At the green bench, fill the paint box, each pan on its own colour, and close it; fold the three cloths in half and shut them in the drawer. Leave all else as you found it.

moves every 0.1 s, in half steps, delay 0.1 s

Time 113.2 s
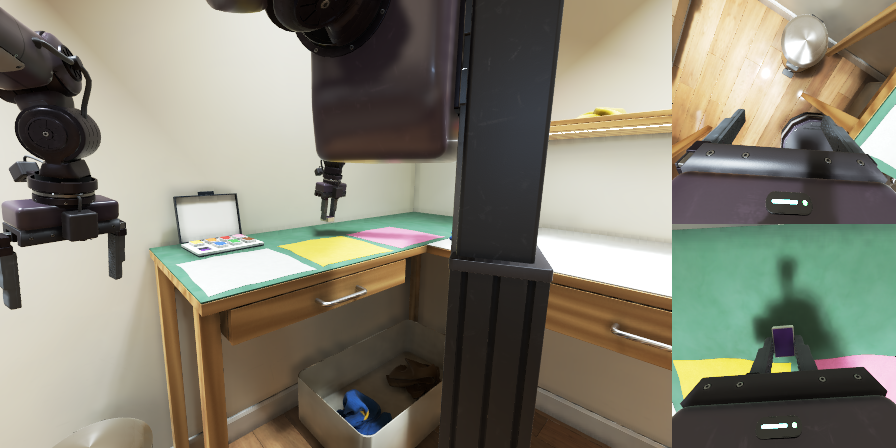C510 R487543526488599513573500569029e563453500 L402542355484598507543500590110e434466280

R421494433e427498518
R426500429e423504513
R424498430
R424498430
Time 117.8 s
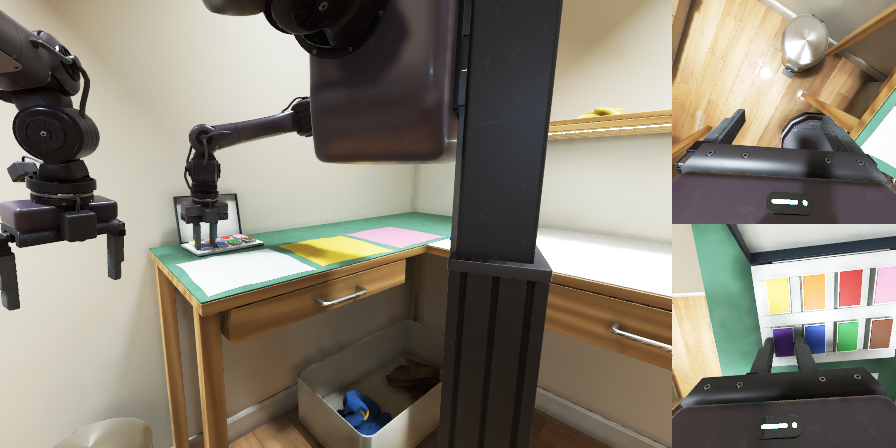C510 R405554460488598513573500568029e480463474 L402542354484598508543500590110e434466280

hold
R503500502
hold
hold
R503486502e495486497
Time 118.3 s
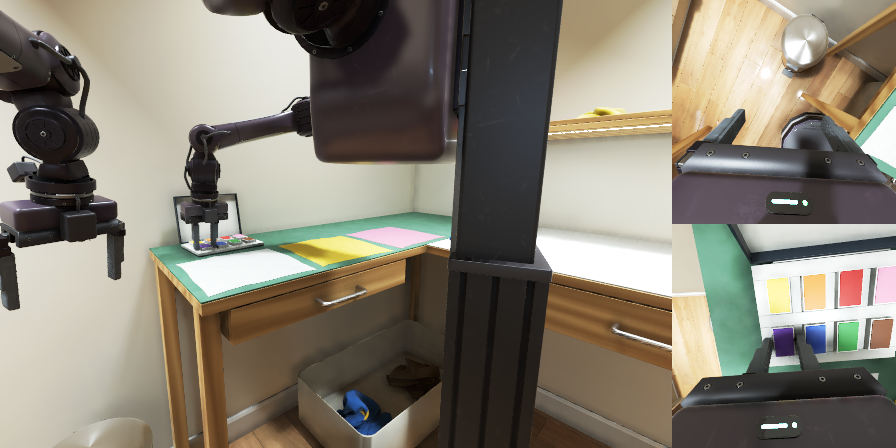C510 R405554460488598513573500568035e480463474 L402542354484598508543500590110e434466280

R503472502e496478500
R502454501e497478501 Le496496507
R503446499501496498500
R501448503506490499500
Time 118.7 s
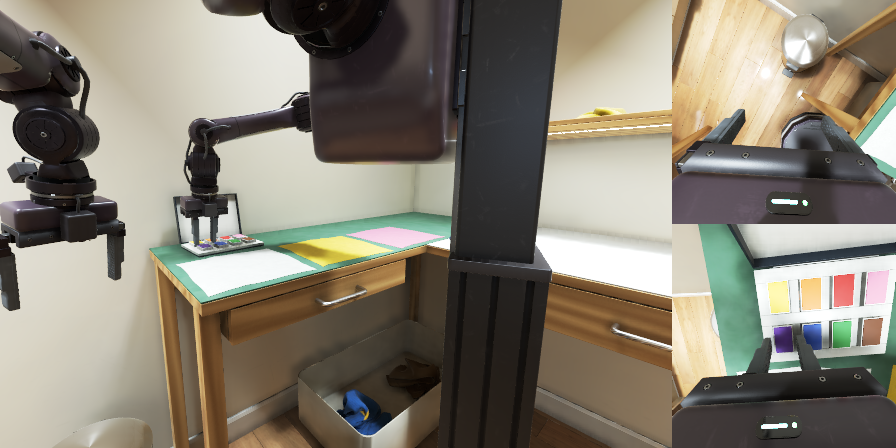C510 R405548460488598513573500568035e480459475 L402542354484598508543500590110e434466280

R500462504509482496500
R497472508512476493500
R496478510514472492500
R496480510516470494500e481474474 Le497502505
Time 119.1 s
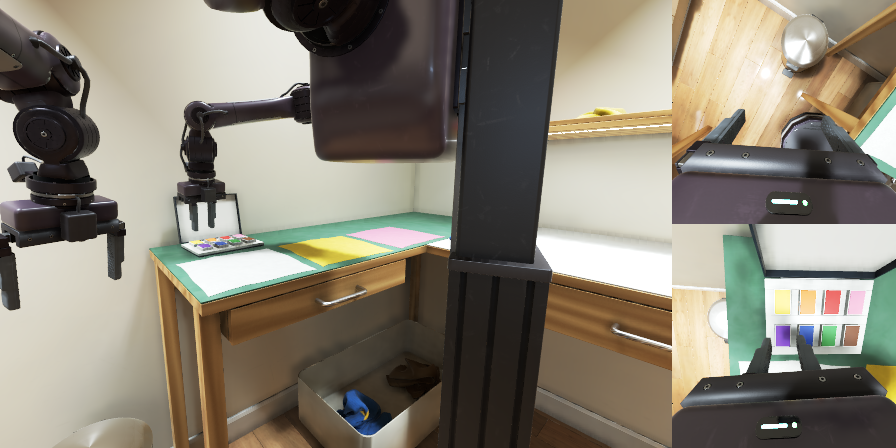C510 R404539461489598517563493577035e479454474 L402542354484598508543500590110e434465280

R495482508516470494500e481464471
R496482510516470494500e481466471
R496482510514470492500e484472473
R495482508514470492500e487478475
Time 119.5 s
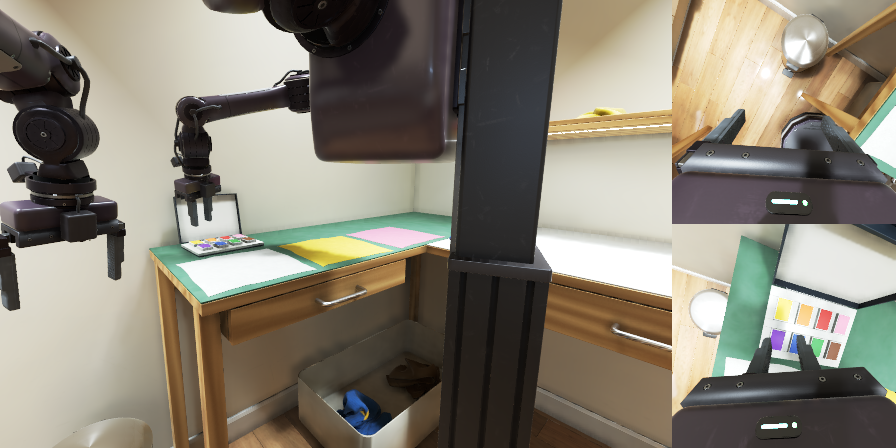C510 R403536463489596527543480588035e476447469 L402542354484598508543500590110e434465280

R496482510516470494500
R495480508516470494500
R495480511514470492500
R495480508514470492500
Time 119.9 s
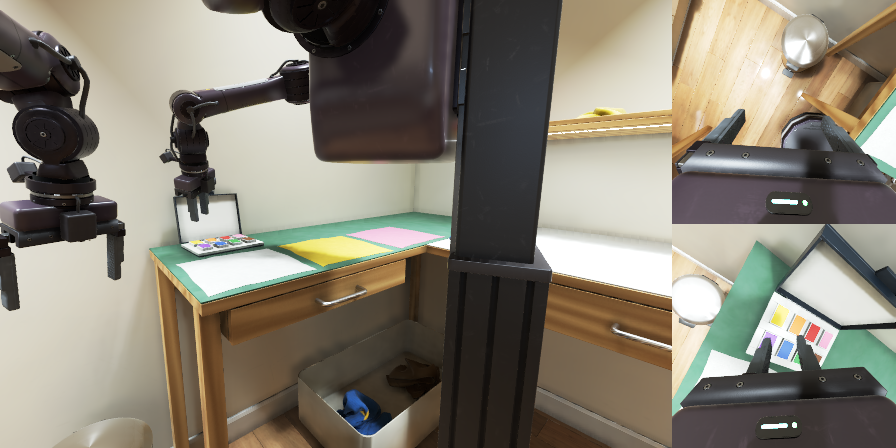C510 R401532465488593535521468592035e474442466 L402542354484598508543500590110e434466280

R495482508516470494500
R495482508516470494500
R495482508516472494500
R495482508514472492500
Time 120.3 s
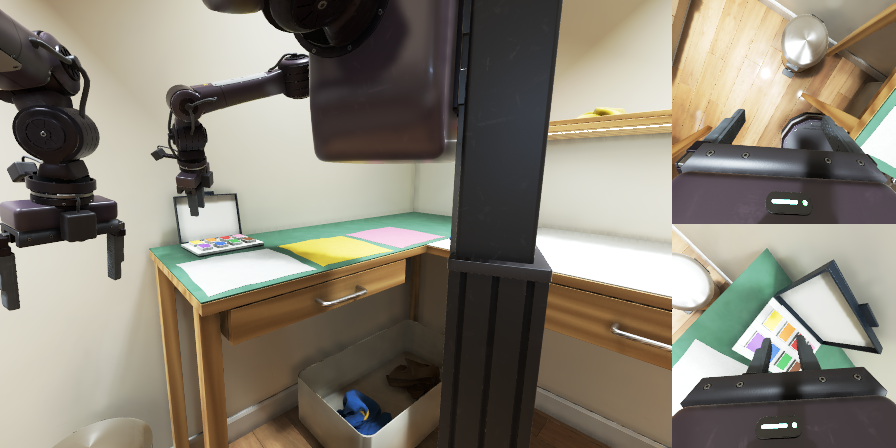C510 R399528466484589543497456590035e473439464 L402542354484598508543500590110e434466280

R492480509514470492500
R488482516517470496500
R484484521516470501500
R477484528517470504500
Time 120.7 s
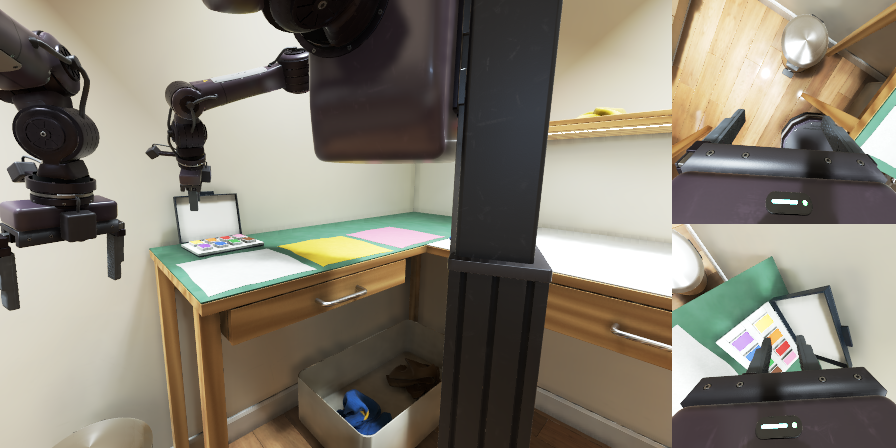C510 R396524469478584549475447581035e474436463 L402542354484598508543500590110e434466280

R474486533516470505500
R474486533516472505500
R473486531515472507500e510502521
R478488527513476506500e513508525
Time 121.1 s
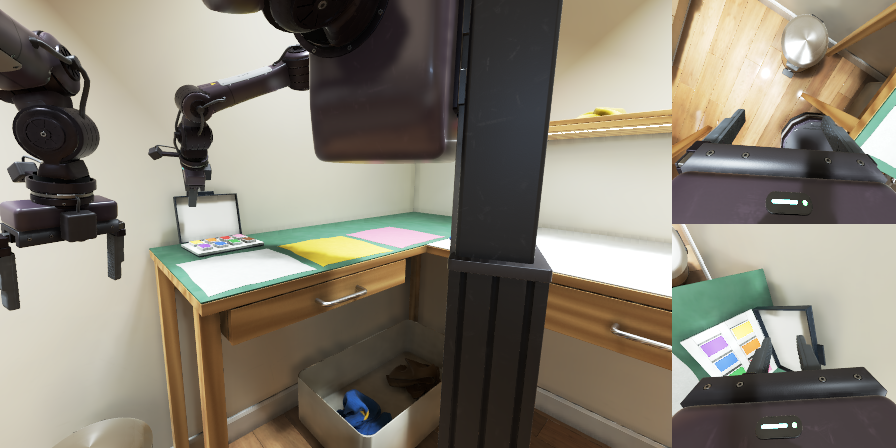C510 R390521475464577552459437566035e476433466 L402542354484598508543500590110e434466280

R483490523511480505500e513506520
R487492517508484503500
R492494512505490503500
R497494505
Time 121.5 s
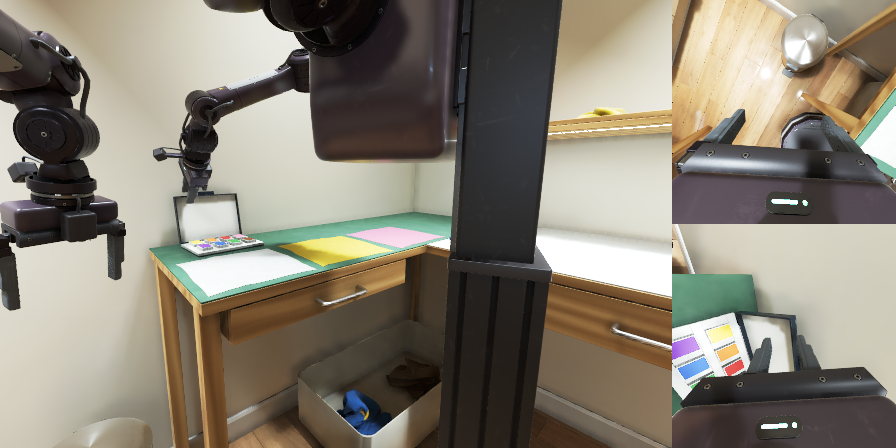C510 R385519480453572552452430553035e479434471 L402542355484598508543500590110e434465280

hold
R503498499500500500500
hold
hold
R500504504
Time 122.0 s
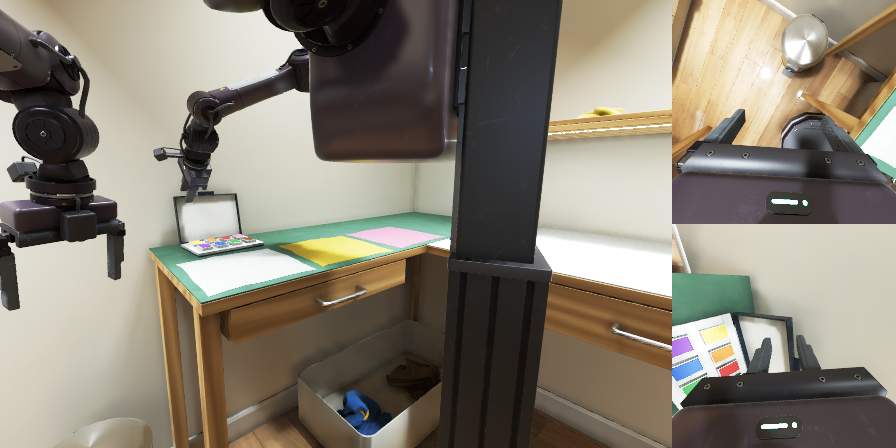C510 R385519481452571552451429551035e479433471 L402542354484598508543500590110e434465280

R496510510e496522502
R495514511e497528505
R493514515e496526502
R492512512
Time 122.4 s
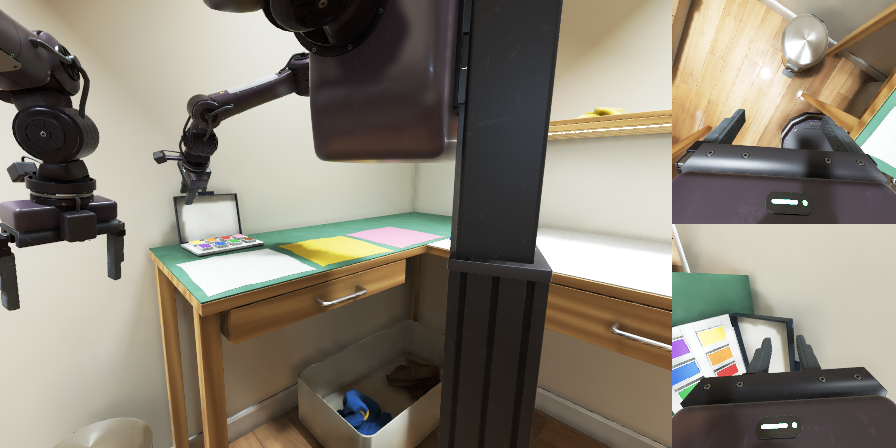C510 R383521482452571552451429551035e479437472 L402542354484598508543500590110e434465280

R494510510
R496506507
R500504504
hold
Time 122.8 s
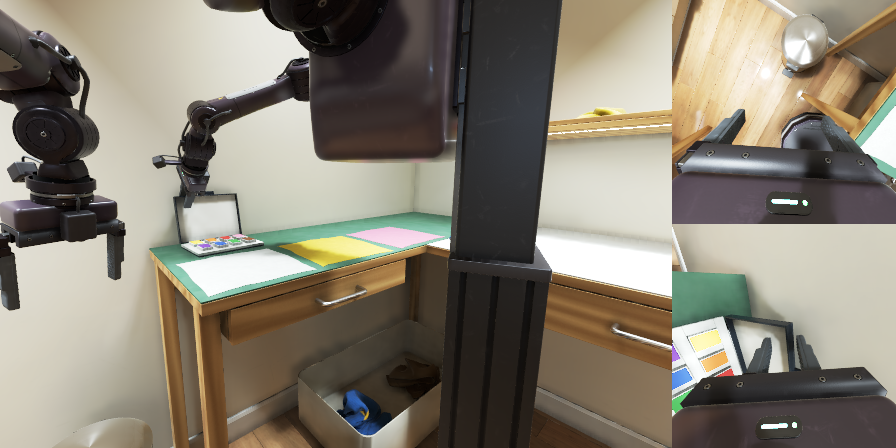C510 R381523485452571552451429551035e478439471 L402542354484598508543500590110e434465280

R503500502
R507500497
R509500494
R513498491
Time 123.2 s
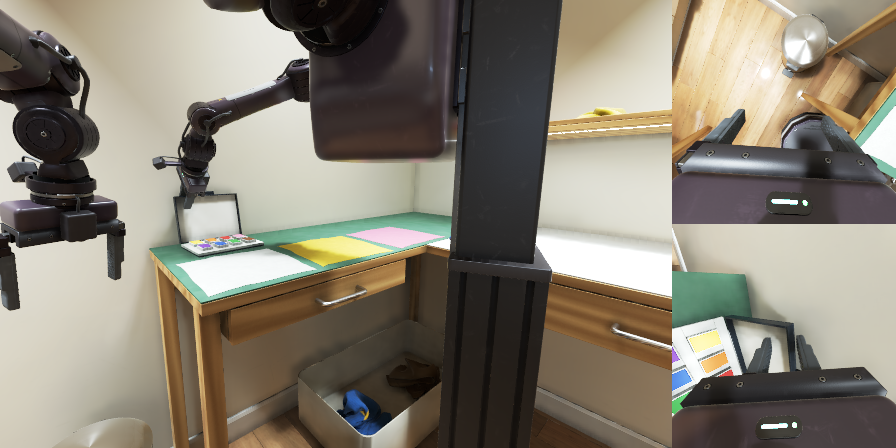C510 R381524484452571552451429551035e478440471 L402542354484598508543500590110e434465280

R515498488
R521498482
R528498475
R530498472
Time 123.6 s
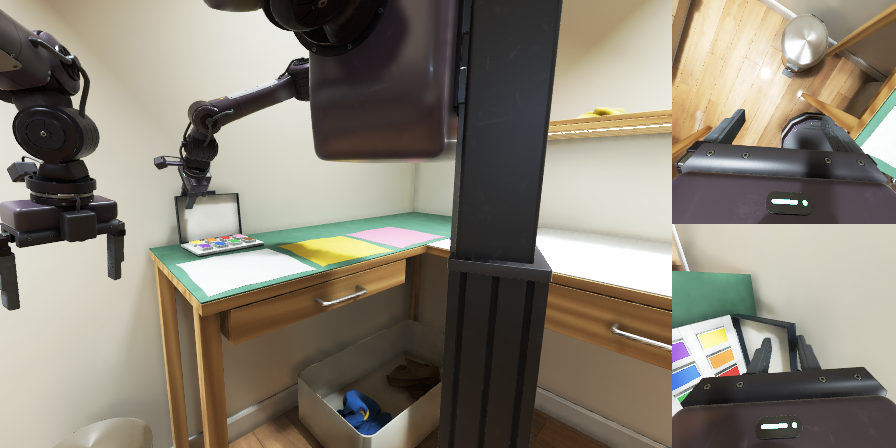C510 R384524481452571552451429551036e479439472 L402542354484598508543500590110e434465280

R530500472
R534500469
R536502466
R535506468e499494494
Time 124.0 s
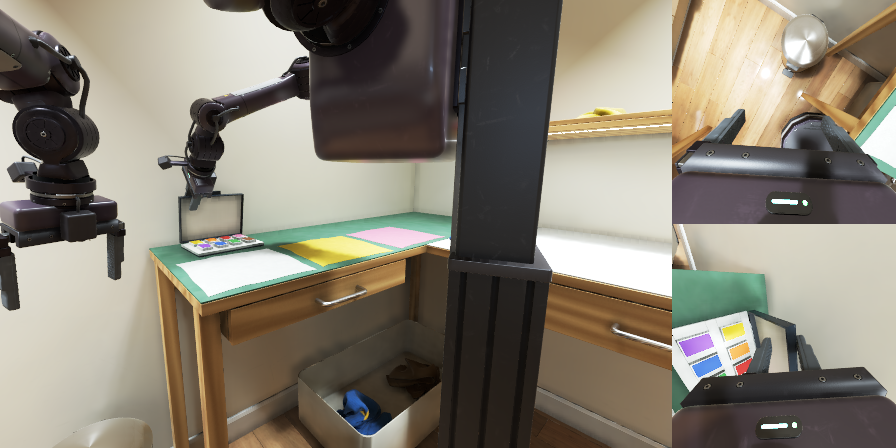C510 R391524475452571552451429551035e480438474 L402542354484598508543500590110e434465280

R535510468
R535516468
R532522468
R531528470
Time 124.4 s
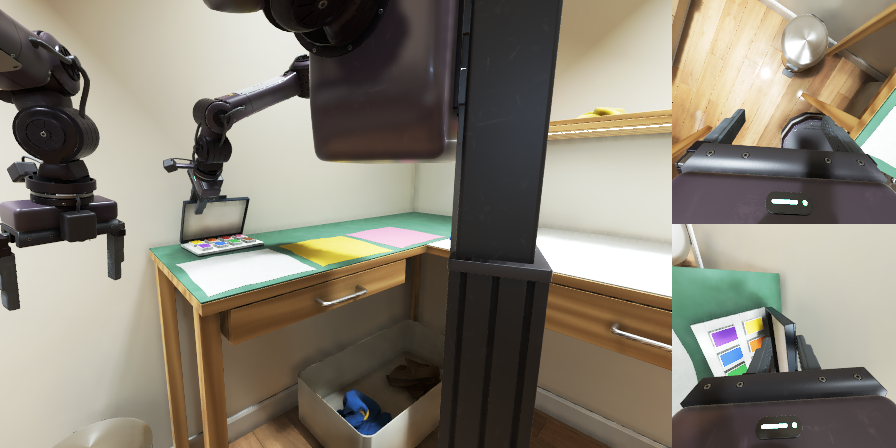C510 R398526467451571552451429551035e480437473 L402542354484598508543500590110e434465280

R530534472
R529538476
R527542477
R523544479
